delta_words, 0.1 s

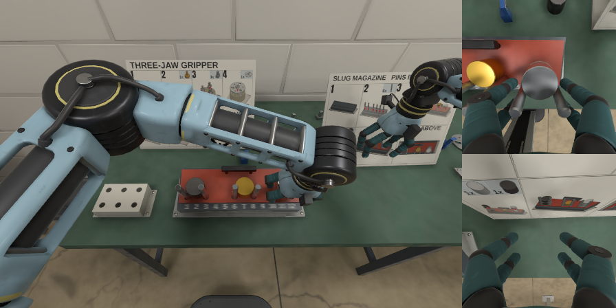R 422 427 377, 0 100 0, 100 0 1, 62, tips 19 -39 131, 19 39 131, -19 39 131, -19 -39 131. L 138 427 236, 0 96 28, 100 0 1, 63, tips 19 39 131, 19 -40 131, -19 -39 131, -19 39 131. Base. Head 0 50. Camera 554, 0 77 64, 100 0 0

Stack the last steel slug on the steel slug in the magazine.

R left 12 up 5 away 3 close 1t500500500i500500500m500500500r500500500 L up 14 near 4 close 1t500500500i500501500m500500499r500500500 B500500500
